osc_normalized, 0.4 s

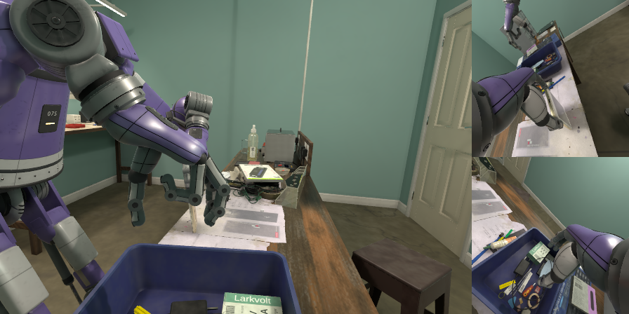R 481 -265 192, 0 0 -100, 94 34 0, 72, tips 15 3 125, 24 91 126, 7 90 125, -10 40 66. L 386 56 136, 0 -2 -100, -27 96 -2, 48, tips 15 -4 125, 15 -88 123, 6 -45 63, -10 -43 55. Base. Camera 598 -549 329, -15 97 -20, 99 16 5

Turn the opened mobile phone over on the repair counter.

[0.000, 0.000, 0.000, 0.000, 0.000, 0.000, -0.50, 0.000, 0.000, 0.000, 0.000, 0.000, 0.000, 0.000, 0.000, 0.000, 0.000, 0.000, 0.000, 0.221, 0.060, -0.035, 0.000, 0.000, 0.000, 0.33, 0.000, 0.000, 0.000, 0.000, 0.000, 0.000, 0.000, 0.000, 0.000, 0.000, 0.000, 0.000, 0.000, 0.000, 0.000]
